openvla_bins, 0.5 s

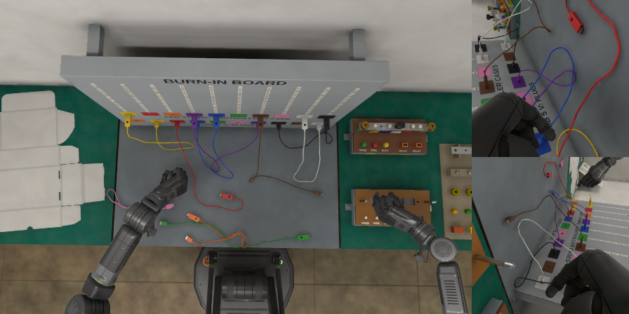R 476 124 1108, 1 -73 69, -100 -2 0, 16, tips 15 25 124, 15 69 125, 6 43 74, -10 40 66, -21 39 59. L -208 52 1161, -19 -62 76, -98 12 -14, 16, tips 15 -25 124, 16 -68 125, 6 -44 74, -10 -40 66, -22 -39 59. Base. Camera 1275, 1 -13 -99

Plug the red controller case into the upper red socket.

129 128 128 128 128 128 43 128 128 128 128 128 128 128 128 128 128 128 128 128 128 128 177 140 138 92 103 70 44 128 132 129 128 124 129 128 128 128 128 128 129 128 128 128 128 128 128
